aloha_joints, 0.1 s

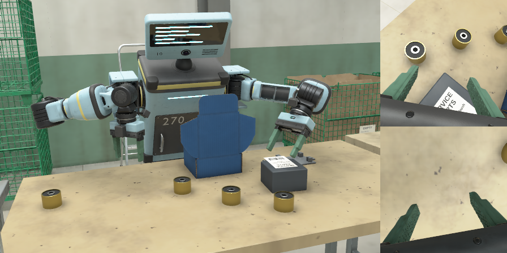R joints 109 64 -69 127 -85 103 -71, 402 -284 113, -1 1 -100, 72 69 0, 85. L joints 111 44 -73 85 -76 67 -32, 623 167 143, 22 -60 -77, -94 -35 0, 83. Torso joints 387. Base. Camera 1614 -428 501, -93 28 -24, 29 96 -3
[1.940, 0.768, -1.270, 1.488, -1.326, 1.173, -0.557, 0.75, 1.907, 1.110, -1.202, 2.212, -1.484, 1.792, -1.238, 0.77, 0.387, 0.000, 0.000, 0.000]

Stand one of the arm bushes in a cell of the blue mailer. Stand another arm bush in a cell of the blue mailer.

[1.937, 0.739, -1.270, 1.439, -1.326, 1.176, -0.582, 0.75, 1.911, 1.067, -1.206, 2.182, -1.492, 1.799, -1.226, 0.77, 0.387, 0.000, 0.000, 0.000]
